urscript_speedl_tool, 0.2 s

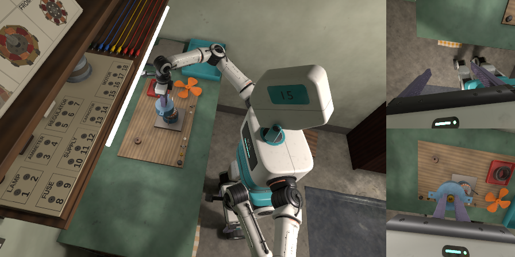R -90 986 786, -1 100 0, 18 0 98, 23. L 190 1023 240, 0 100 0, -9 0 100, 128. Base. Camera 2103, 5 84 54, 100 -6 0

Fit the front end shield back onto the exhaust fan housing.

speedl(in_tool([-0.047, 0.163, -0.109, 0.00, 0.00, 0.00]), a=5) # right
rq_move(255) # right
speedl(in_tool([0.000, 0.000, 0.000, 0.00, 0.00, 0.00]), a=5) # left
rq_move(0) # left
set_base([0.000, 0.000, 0.00])
